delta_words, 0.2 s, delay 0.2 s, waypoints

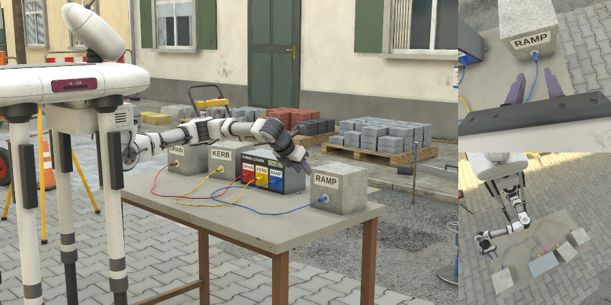R 251 464 1934, 52 71 47, 67 0 -74, 36. Base. Camera 1440, 0 20 98, 100 1 0

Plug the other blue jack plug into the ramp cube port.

R left 2 up 2 near 2 tipaway 0 B500500500
